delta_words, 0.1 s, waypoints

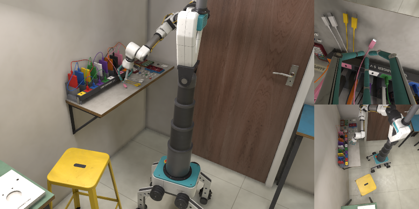R -209 866 1746, -26 91 31, -76 0 -65, 15, tips 0 -14 199, 12 8 200, -11 7 200. Base. Camera 1737, 2 52 85, 100 -4 0

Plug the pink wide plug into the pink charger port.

R left 2 down 9 near 1 tipnear 1 open 1t500501501i501500500m499500500 B500500500
